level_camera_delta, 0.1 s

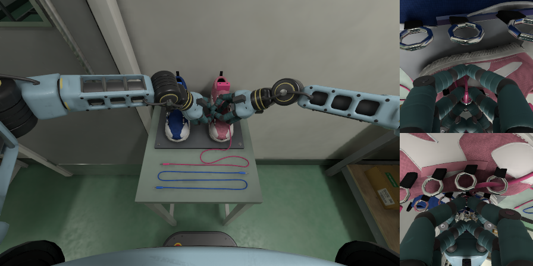R 59 434 381, -74 62 24, 0 36 -93, 0, tips 19 -7 131, 19 8 131, -19 6 131, -19 -7 131. L 23 465 394, 49 81 31, 1 -36 93, 0, tips 19 6 130, 19 -6 130, -19 -9 131, -19 10 131. Base. Head 0 55. Camera 1371, 0 83 56, 100 0 0

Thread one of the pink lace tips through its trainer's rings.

R500500500t500504498i500494498m500495498r500505498 L500500500500500500505t500507500i500494501m500497500r500503500 B500500500
